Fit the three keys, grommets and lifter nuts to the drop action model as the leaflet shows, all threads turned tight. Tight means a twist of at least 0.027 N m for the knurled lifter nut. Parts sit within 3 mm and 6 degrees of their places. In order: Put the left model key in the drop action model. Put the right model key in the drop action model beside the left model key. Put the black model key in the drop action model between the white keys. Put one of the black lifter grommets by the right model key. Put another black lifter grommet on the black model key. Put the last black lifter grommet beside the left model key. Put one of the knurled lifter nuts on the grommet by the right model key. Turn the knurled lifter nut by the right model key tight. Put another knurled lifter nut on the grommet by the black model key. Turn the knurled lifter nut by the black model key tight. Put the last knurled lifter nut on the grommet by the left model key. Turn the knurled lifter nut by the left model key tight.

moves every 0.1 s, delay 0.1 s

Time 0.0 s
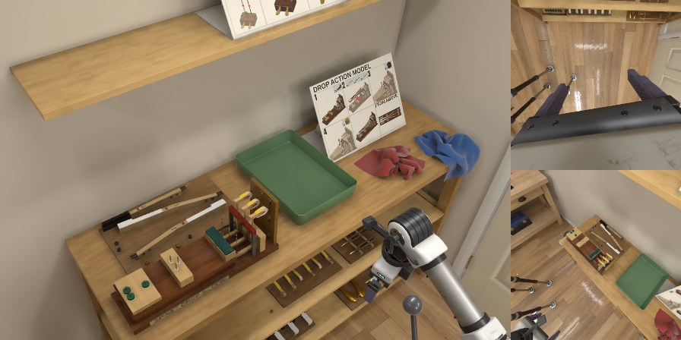C543 R571736413498599517565489575110e612723335

hold
R500497500
R500491500e500491500
R500482500e500482500
R500475500e500476500
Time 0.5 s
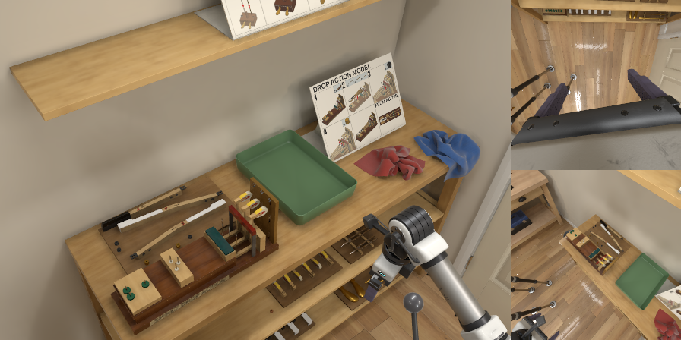C543 R571733413498599517565489575110e611722335

R500473500e499475501
R500475500e499476501
R500478500e500478500
R500481500e501480499
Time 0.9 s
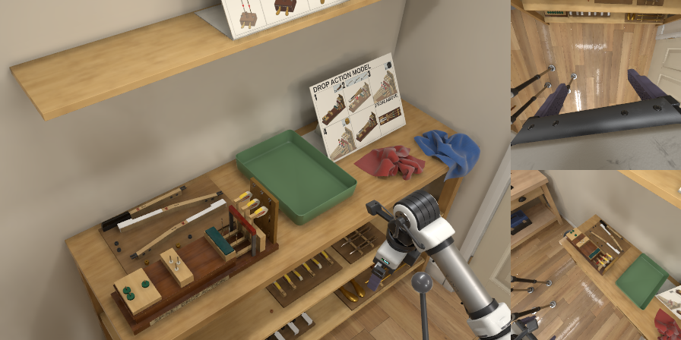C543 R571722413498599517565489575110e611711335

R500488500e501485499
hold
hold
hold
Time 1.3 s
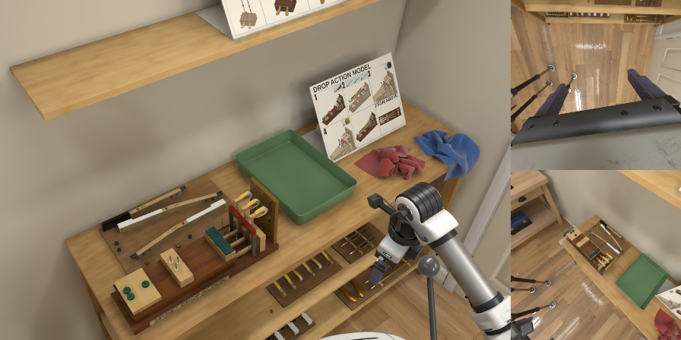C543 R571718413498599517565488575110e612705334

hold
hold
B503500499
B512498496
B526496492
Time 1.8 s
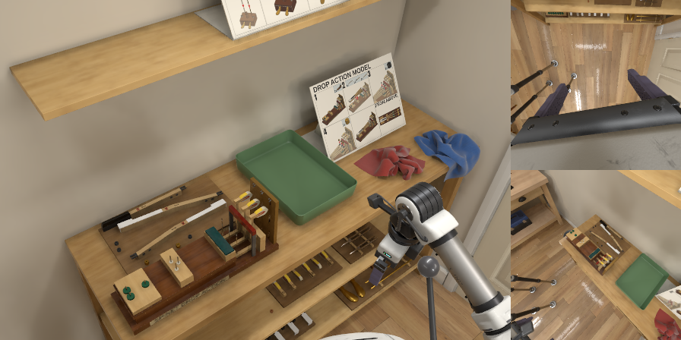C543 R571718413498599517565489575110e612706335

B541494487
B553493483
B560492481
B563492480
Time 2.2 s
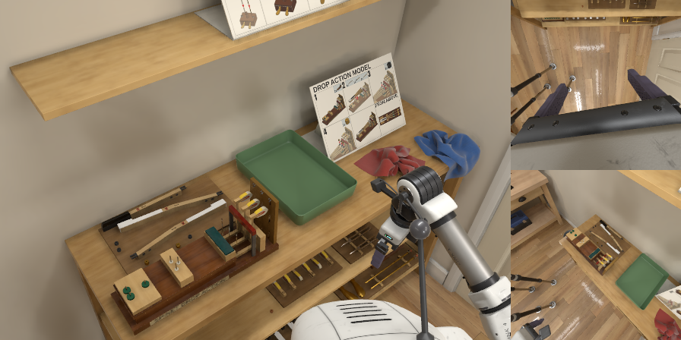C543 R575718427499599517568488572110e613706347

B561492481
B555492482
B545493485
B533496489
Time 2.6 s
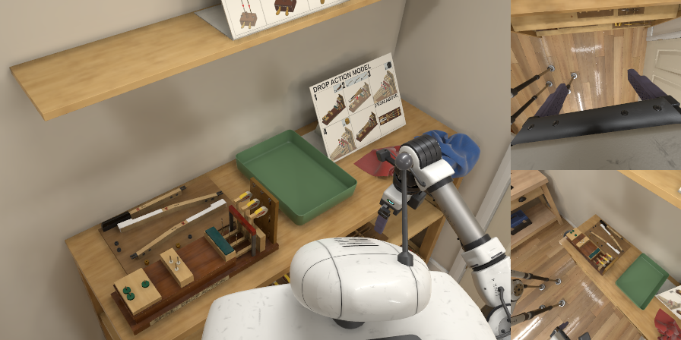C543 R582718450500599517572489569110e615706368

B518498494
hold
hold
hold
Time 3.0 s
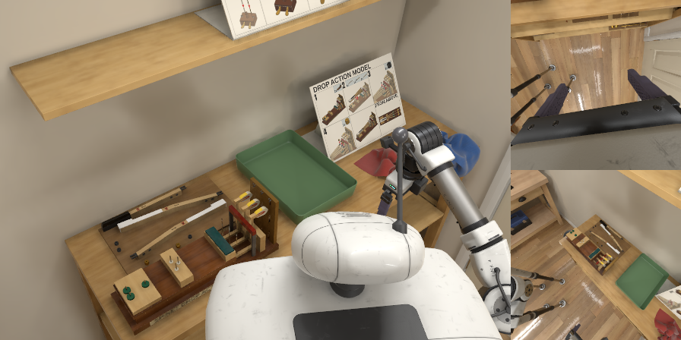C543 R585718459500599516573489567110e617706376

hold
hold
hold
hold
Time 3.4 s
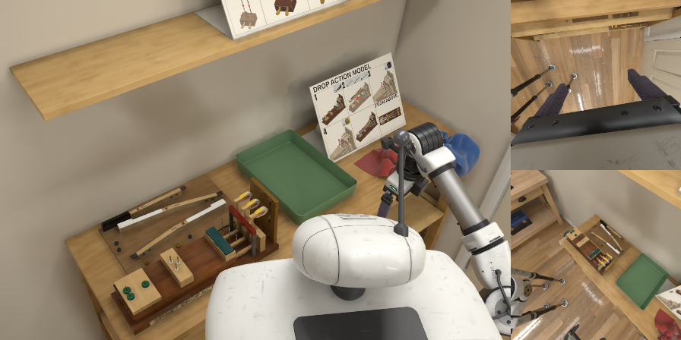C543 R585718458500599517573489567110e617706376

R492503504502502502460e498493496
R483506508504504504460e496488493
R472509512506507505460e497492497
R464512516508510507500
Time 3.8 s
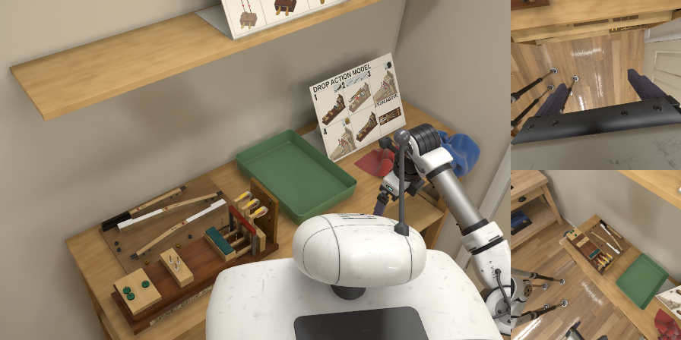C543 R582719460498598519575489565110e616703374

R457514521510512508500
R453515523511513509460e503510517
R450516523512513509460e502509520
R450516524513513508460
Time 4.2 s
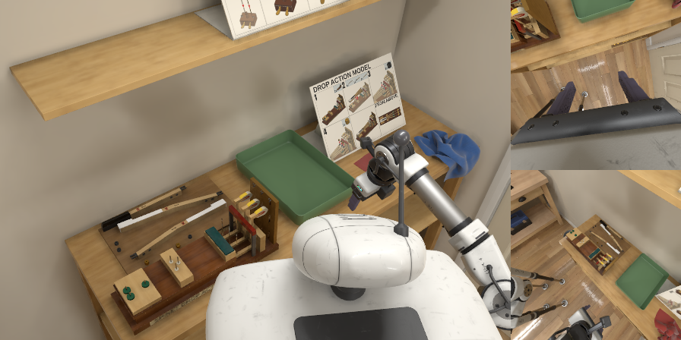C543 R565725468493594532586489550072e616704378

R450516524513514507460
R450516523513514506464
R450516523513514506500e488485532
R450516523513514505500e487497547
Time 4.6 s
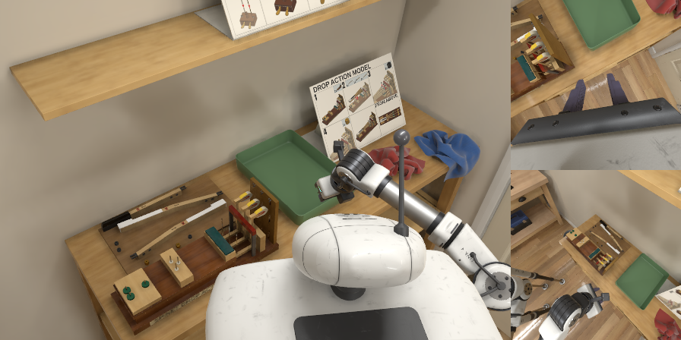C543 R545732478492586550595491531033e614701388

R450517523513515504500e482504560
R450517523512515503500e474509570
R451517522511515502500e464502570
R451517520509516501500e455505572
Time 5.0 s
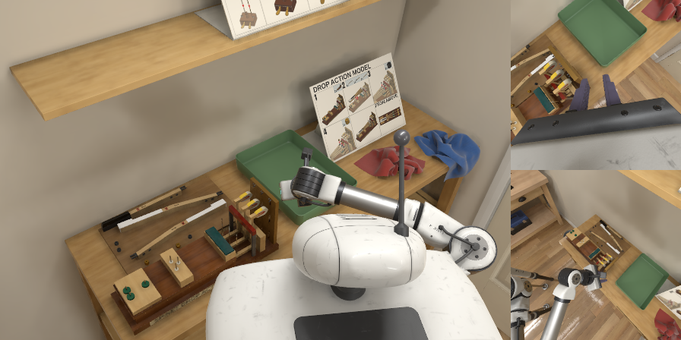C543 R525739487500576565599493509026e607701410

R452517519508517501500e444502568
R451517519508517501500
R452517519507517500500
R452517517506518499500
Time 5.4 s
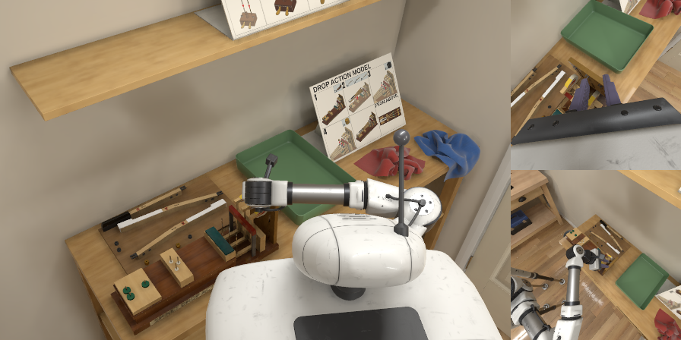C543 R505746496515568572599495485026e586702438

R452518517504519499500e422500539
R452518516504519500500e421504531
R453518516503519500500
R453519515503519500500
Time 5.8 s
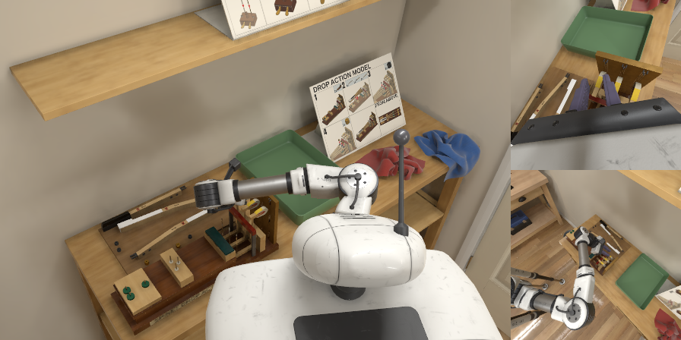C543 R485753503534563570591496459026e554702455

R452520515502519500500e422513509
R452521515501519500500e420506499
R453519515501519501500e422509493
R455520514501517501500e427518489
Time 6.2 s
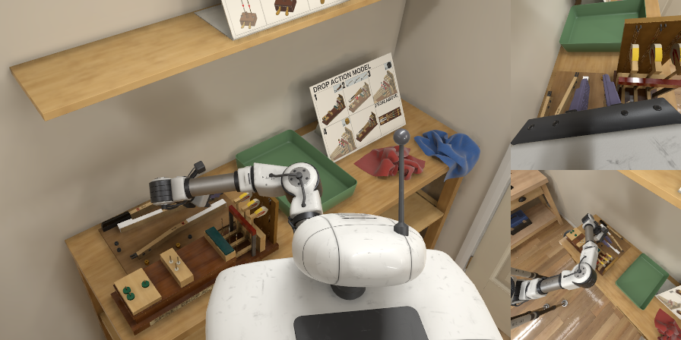C543 R465761509552561559576498435026e522707460

R463521511501514501500e438519486
R473521508501510501500e452517486
R485521505500505501500
R495523502
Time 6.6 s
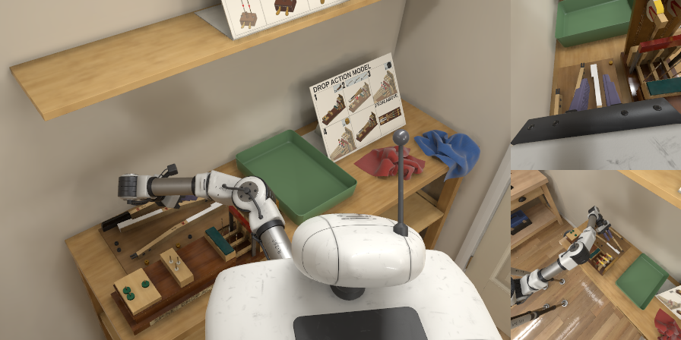C543 R450769514563561548561500420026e496714455

R500523501
R500520500500500500500
R500512500
hold
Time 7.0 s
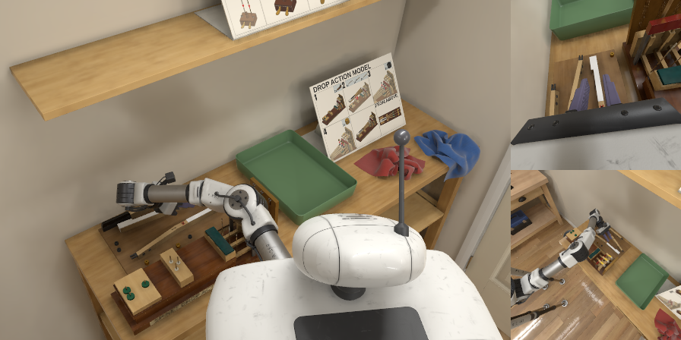C543 R448777515564561547559500419026e492720454

hold
hold
hold
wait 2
R499506500
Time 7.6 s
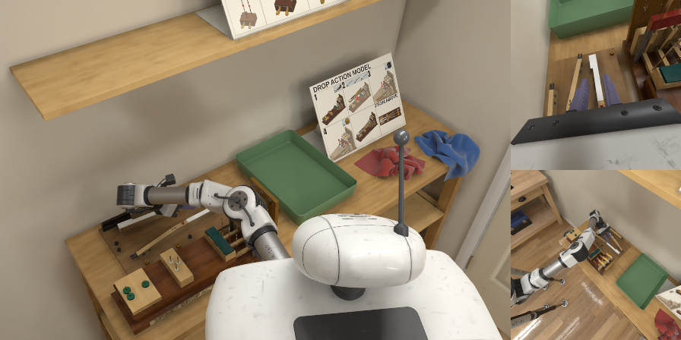C543 R448779515564561547559500419026e492720454

R497514500
R495525500
R495531500
R496533499
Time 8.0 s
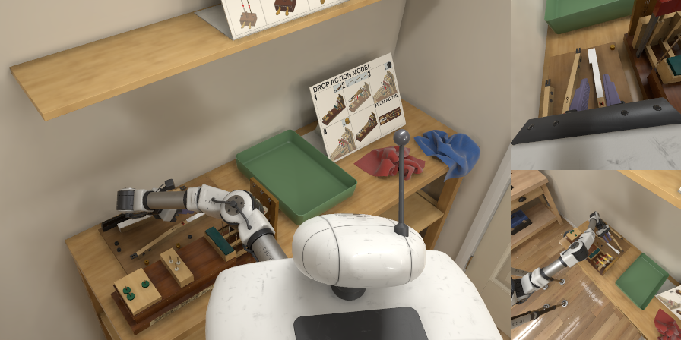C543 R447784515564561547559500419026e490724454

R497531499
R498524499
R499517499
R500509500
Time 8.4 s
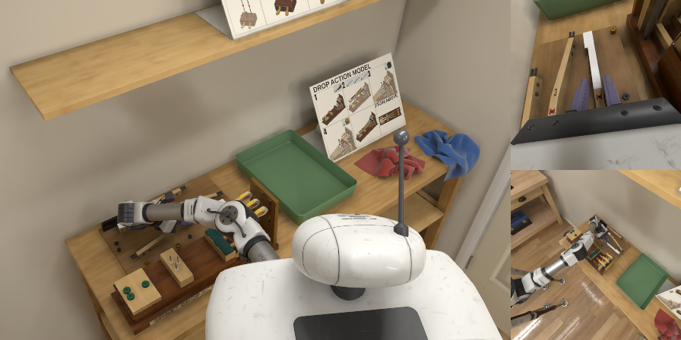C543 R446797514564561547559500419026e487732453

hold
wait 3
R500500500500500500474
hold
hold
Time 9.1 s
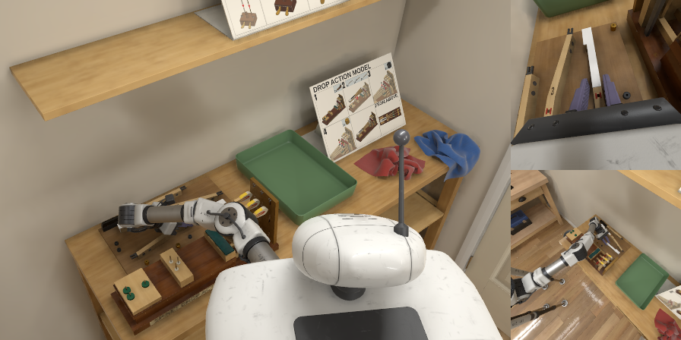C543 R446799514564561547559500419026e487733452

hold
hold
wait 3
R500491501
R500481501
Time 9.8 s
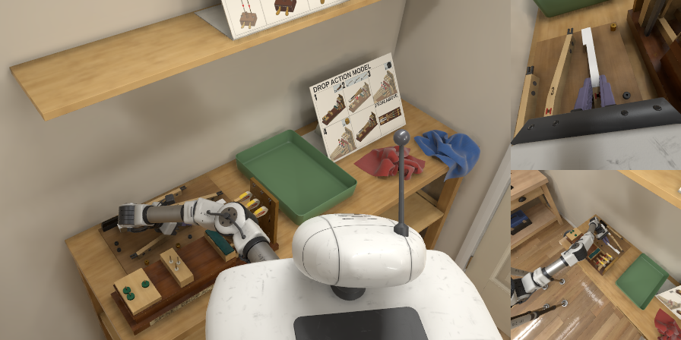C543 R446799514564561547559500419015e487733452

R500469501
R499464500500498500500
R495463501500493500500
R491466502500487500500
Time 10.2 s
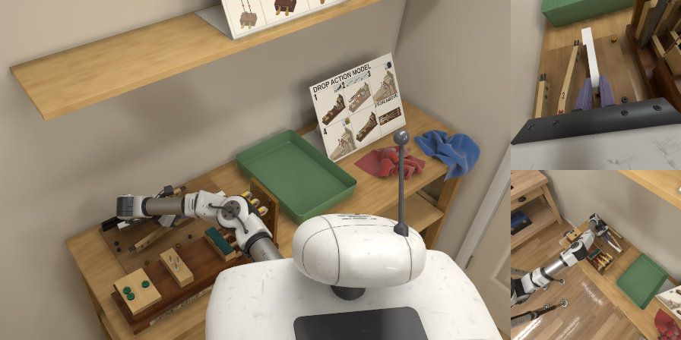C543 R446790515564561547559500420015e489726453

R488468503499483500500
R487469503499481501500
R487470503499481501500
R487472502500481501500
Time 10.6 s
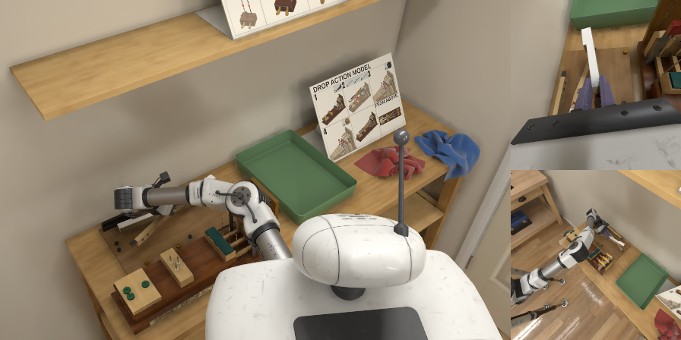C543 R442776516553561558574500433015e495715454

R487474501500481500500
R487476500499480500500
R489478499499480500500
R489480497499481501500e526493506
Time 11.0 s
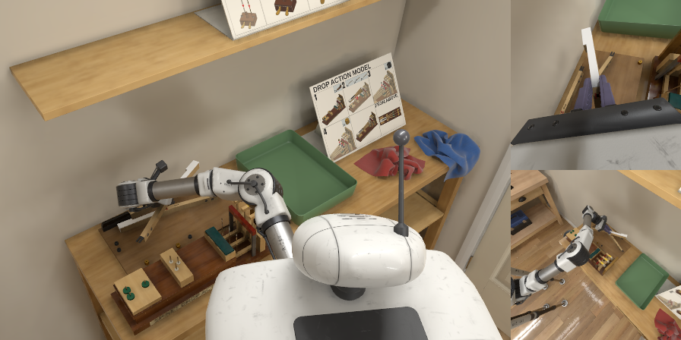C543 R436763516532562572591500459015e502705455

R490482496500481501500e529505510
R491485495500481501500e530506509
R492487494500480500500e530506508
R492487492500480500500e529504506
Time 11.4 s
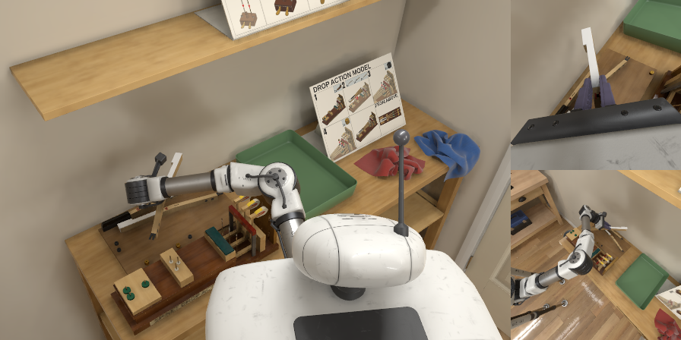C543 R432756515511562578599500486015e514704457

R494490491500481500500e528501504
R495491490500481501500e527496501
R495492489500480501500
R495494488500480500500
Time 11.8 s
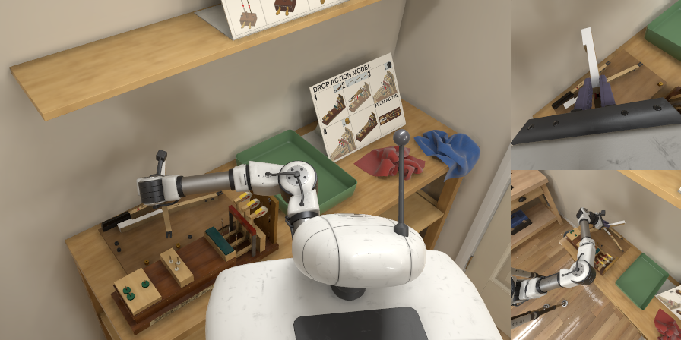C543 R429752511489562578599500514015e525704459

R496495487500480500500
R496496486500481500500
R497497485500481501500
R498497485500480501500
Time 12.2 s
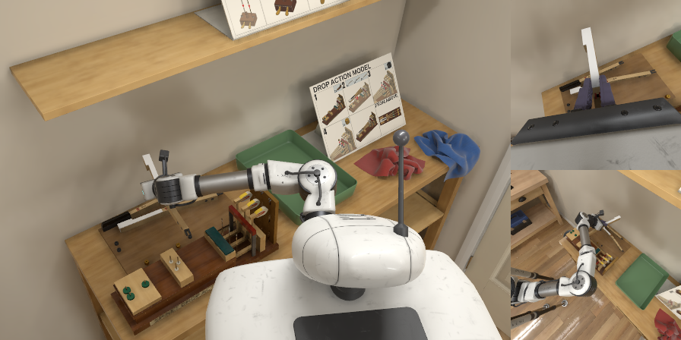C543 R427749506468561572591500541015e536703459

R498497485500480500500
R498497484500480500500
R499499483499480500500
R500500483499480500500e521501496
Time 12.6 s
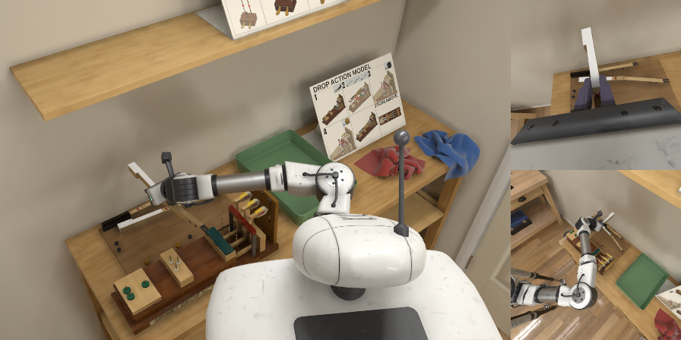C543 R426748499449561560576500565015e547705458

R500500482500481500500e519500496
R500501482500481500500
R500501481500480500500
R501501481500480500500
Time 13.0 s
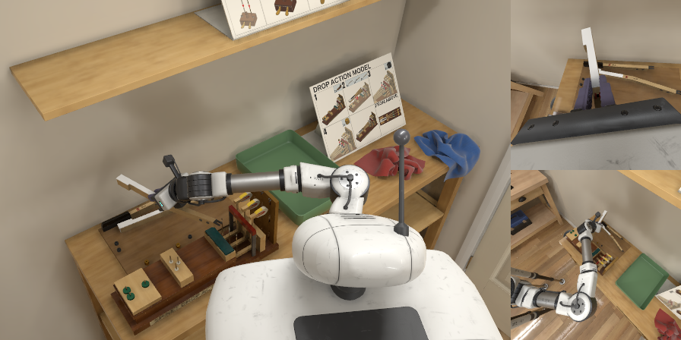C543 R426748492434561544555500583015e555705456

R502501481500480500500
R502501481499480500500
R502501480499480500500
R503502480500480500500
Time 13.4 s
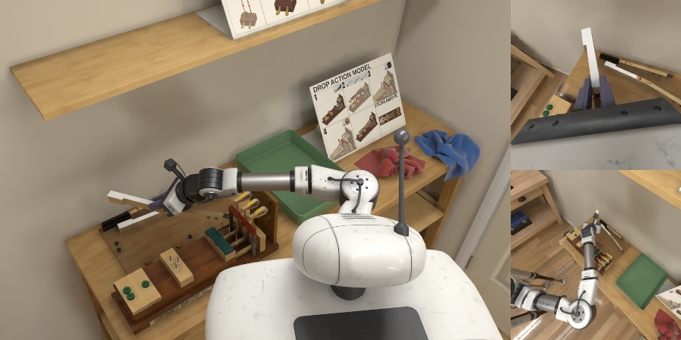C543 R427749484425561523529500596015e560709456

R503502479500480500500
R503502479500480500500
R504502479500480500500
R505502479500480500500
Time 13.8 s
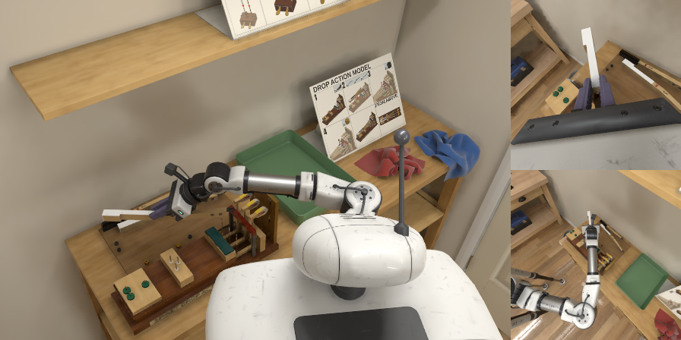C543 R428750476421561501502500600015e563721457

R505502479500480500500
R505503479500480500500
R505504479500480500500
R506504479500480500500
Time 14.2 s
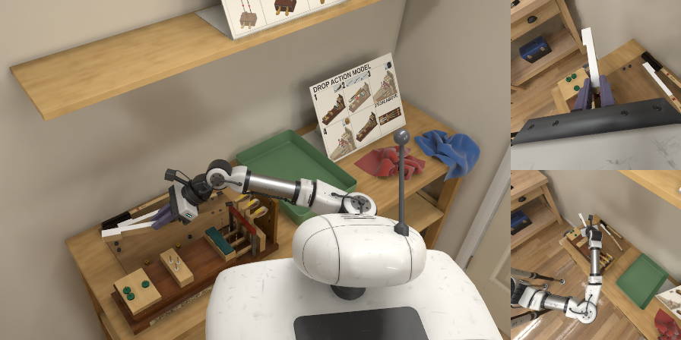C543 R430751467424561479474500596015e561732458

R506505481500482500500
R506507482500483500500
R505509486500486500500
R503511489500490500500
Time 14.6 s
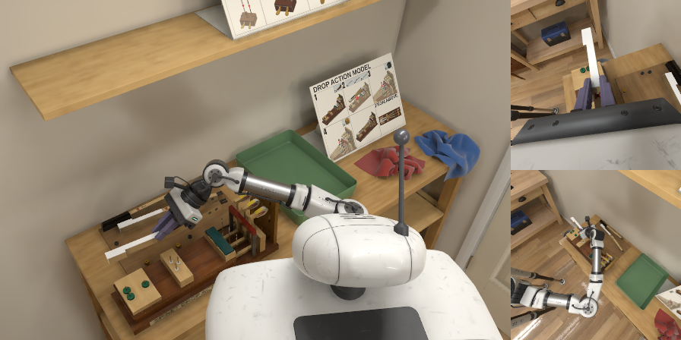C543 R432753459432561460449500586015e558739460

R501519495
R500526498500498499500
R500526500
R500520500501500500500
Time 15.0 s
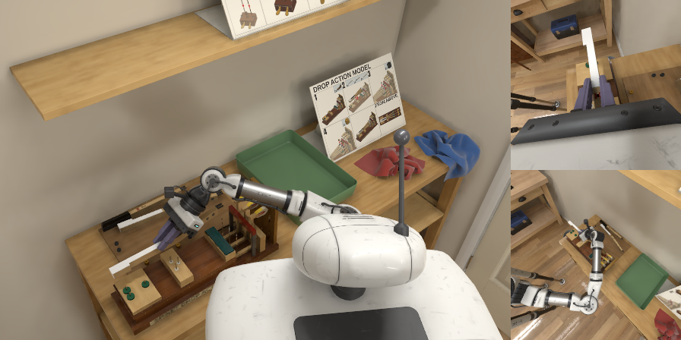C543 R433761456436561453441500581015e556744459

R501510500
R501503500
hold
hold
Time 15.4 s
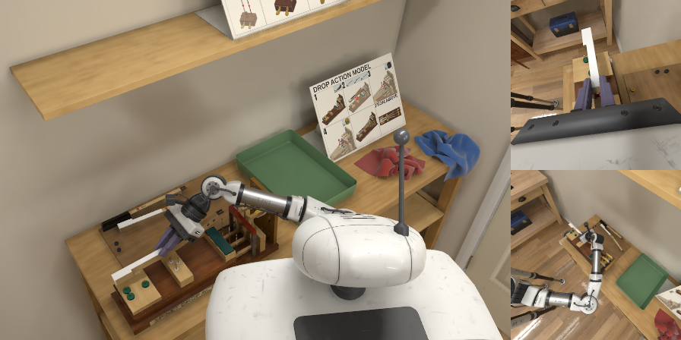C543 R433766456436562454441500581015e557747459

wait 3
R500501500
R501503500
R501504500499500501500
R501505500
R501505500
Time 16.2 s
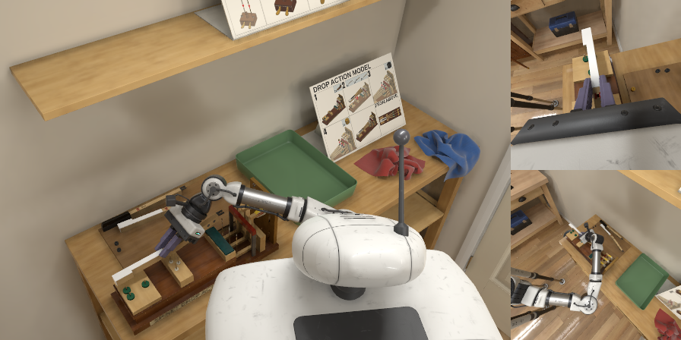C543 R433767456436561454441500581015e557747459

R501505500
R501505499500501500500
R500506499
R500506500
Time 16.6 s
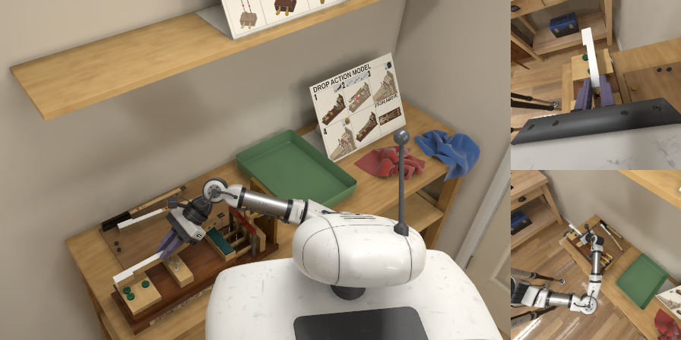C543 R434769456435561454442500581015e558749458

R500505501
R500505500
R500505500
R500506500
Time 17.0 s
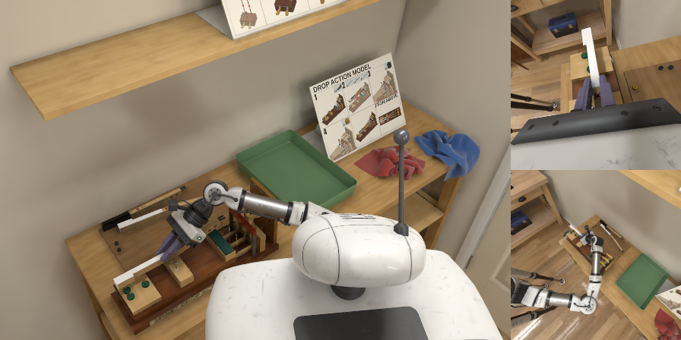C543 R434772456435560454442500582015e558750458

R500506500
R500506500
R500505500
R500505500
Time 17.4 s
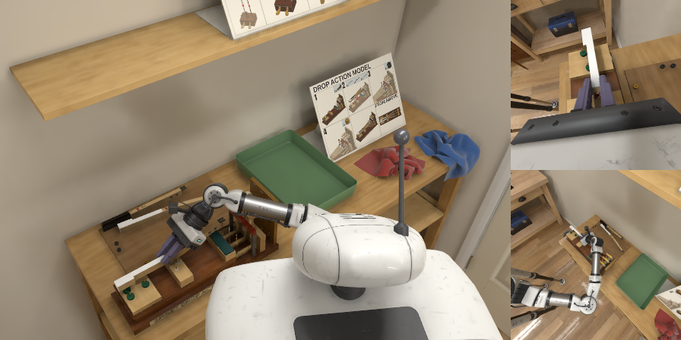C543 R434774456435561454442500581015e558752458

R500505500
R500505500
R500505500
R500504500
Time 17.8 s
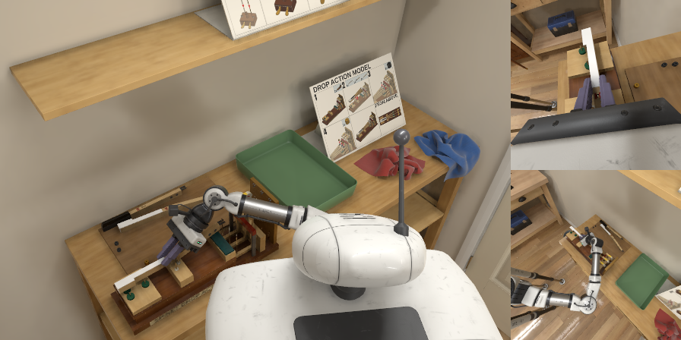C543 R434776456435561454442500581015e558753457

hold
R500502500
hold
R500500500
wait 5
R500500499500500500515
R500500499500500500508
hold
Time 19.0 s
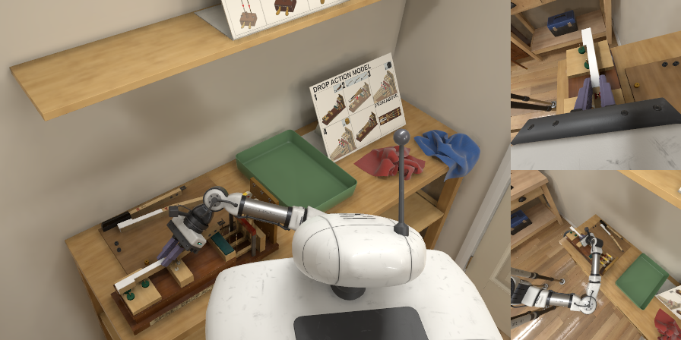C543 R434777456435560454442500581015e558753457

hold
hold
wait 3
R500493500
R500485500
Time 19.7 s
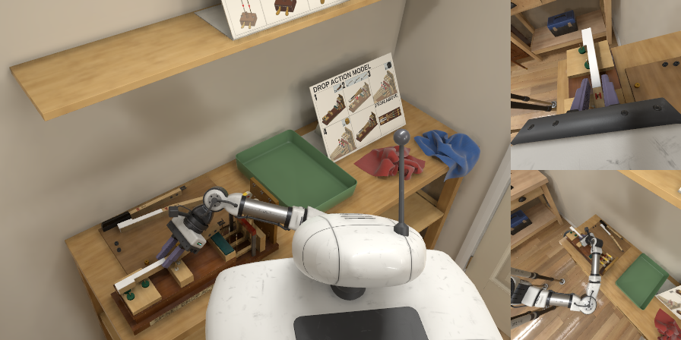C543 R434777456435561454442500582023e558753457

R500474500
R499468500
R494464500500500499500
R488464499501500498500
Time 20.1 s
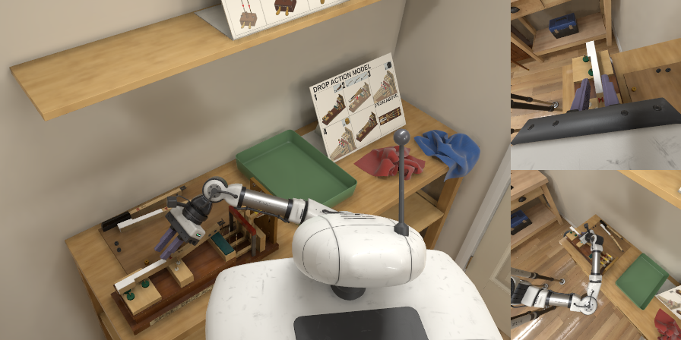C543 R433766456435561454442500582023e558748458

R485469498
R485477498501501499500
R488487499501501498500
R491495499501501498500
